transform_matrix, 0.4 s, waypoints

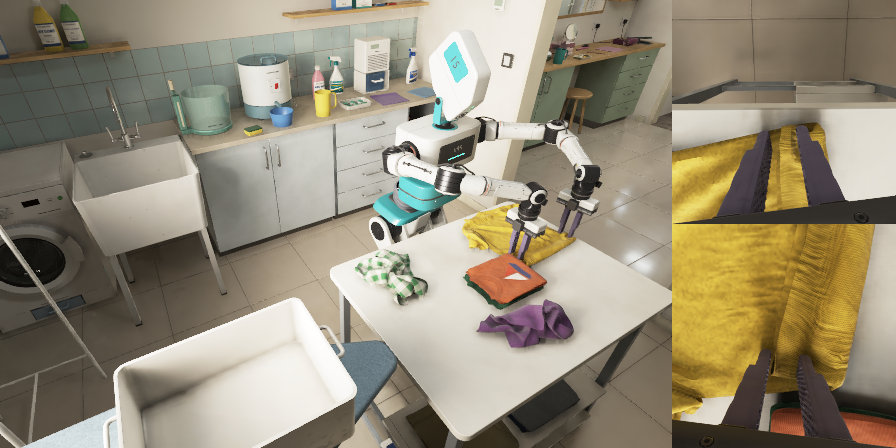R 505 -35 19, 1 0 -100, 99 -13 1, 29. L 542 236 19, 0 0 -100, 100 2 0, 27. Base. Camera 1045 -1205 952, -68 46 -57, 58 82 -3
right matrix: 0.130 0.991 0.006 0.505 0.991 -0.130 0.000 -0.035 0.000 0.006 -1.000 0.019; gripper: 0.029
left matrix: -0.018 1.000 0.000 0.542 1.000 0.018 -0.003 0.236 -0.003 0.000 -1.000 0.019; gripper: 0.027
base: 0.000 0.000 0.000

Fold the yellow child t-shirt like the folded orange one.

right matrix: 0.130 0.991 0.005 0.505 0.991 -0.130 0.000 -0.035 0.000 0.005 -1.000 0.018; gripper: 0.023
left matrix: -0.018 1.000 -0.001 0.542 1.000 0.018 -0.003 0.236 -0.003 -0.001 -1.000 0.018; gripper: 0.021
